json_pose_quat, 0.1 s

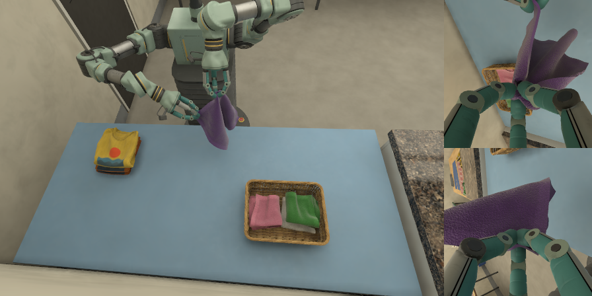R 505 41 1075, 14 82 -56, -48 -43 -76, 0, tips 0 -7 147, 5 1 148, -9 6 149. L 495 132 1193, 47 1 -88, -85 -26 -45, 4, tips 0 8 146, 6 -7 146, -11 -6 145. Base. Camera 1082 250 1835, -49 -10 -87, -9 99 -7
{"right": {"position": [0.505, 0.041, 1.075], "rotation": [0.468, -0.845, 0.253, 0.060], "gripper": 0.000, "thumb": [0.000, -0.007, 0.147], "index": [0.005, 0.001, 0.148], "middle": [-0.009, 0.006, 0.149]}, "left": {"position": [0.495, 0.132, 1.193], "rotation": [0.150, -0.770, 0.591, -0.188], "gripper": 0.004, "thumb": [0.000, 0.008, 0.146], "index": [0.006, -0.007, 0.146], "middle": [-0.011, -0.006, 0.145]}, "base": [0.000, 0.000, 0.000]}

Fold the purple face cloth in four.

{"right": {"position": [0.504, 0.026, 1.083], "rotation": [0.434, -0.864, 0.252, 0.034], "gripper": 0.052, "thumb": [0.000, 0.026, 0.122], "index": [-0.034, -0.020, 0.106], "middle": [0.033, -0.019, 0.106]}, "left": {"position": [0.494, 0.130, 1.190], "rotation": [0.162, -0.733, 0.635, -0.182], "gripper": 0.039, "thumb": [0.000, -0.023, 0.123], "index": [-0.028, 0.017, 0.110], "middle": [0.023, 0.013, 0.114]}}
